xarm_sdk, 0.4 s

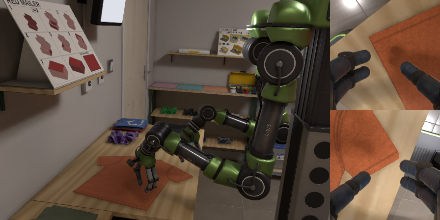R 344 -168 92, 0 0 -100, -94 -34 0, 37, tips 0 -27 146, 12 27 147, -12 27 147. L 486 111 92, 0 0 -100, 77 -64 0, 37, tips 0 28 145, 12 -26 146, -12 -26 146. Base. Camera 266 1129 678, 14 -95 -27, -99 -16 4
right.set_servo_cartesian([343.9, -167.5, 91.7, -179.9, 0.2, -70.1])
right.set_gripper_position(246)
right.move_thumb(0.0, -27.1, 145.7)
right.move_index(11.5, 26.5, 146.6)
right.move_middle(-11.5, 26.5, 146.6)
left.set_servo_cartesian([486.1, 110.7, 92.1, 180.0, 0.0, 49.9])
left.set_gripper_position(248)
left.move_thumb(0.0, 27.8, 145.3)
left.move_index(11.5, -26.1, 146.4)
left.move_middle(-11.5, -26.1, 146.4)
base.move(0.0, 0.0, 0.0)

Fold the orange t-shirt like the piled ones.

right.set_servo_cartesian([343.9, -168.0, 50.6, -179.8, 0.2, -70.1])
right.set_gripper_position(245)
right.move_thumb(0.0, -27.2, 145.8)
right.move_index(11.5, 26.4, 147.4)
right.move_middle(-11.5, 26.4, 147.4)
left.set_servo_cartesian([486.0, 110.3, 51.7, 180.0, 0.0, 49.9])
left.set_gripper_position(252)
left.move_thumb(0.0, 28.0, 145.4)
left.move_index(11.5, -26.4, 146.5)
left.move_middle(-11.5, -26.4, 146.5)
